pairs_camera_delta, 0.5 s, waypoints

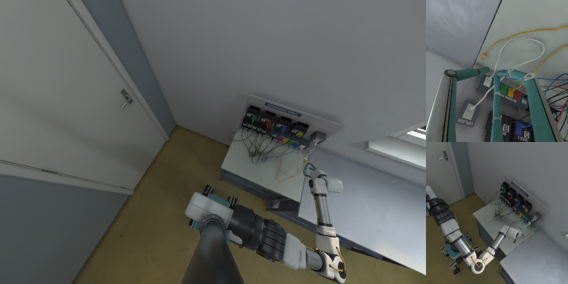R 696 187 1053, 18 -17 97, -93 -35 12, 13, tips 0 -26 199, 6 3 199, -6 3 200. Base. Camera 1941, -1 -42 -91

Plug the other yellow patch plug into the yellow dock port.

position x=+80 y=-16 z=+91 rotation rx=-1.5 ry=+2.2 rz=+0.6 grip=-1 thumb thumb_x=+0 thumb_y=+0 thumb_z=+0 index index_x=-1 index_y=+0 index_z=+0 middle middle_x=+1 middle_y=+0 middle_z=+0 | base forward=+0 left=+0 turn_left=+0.0
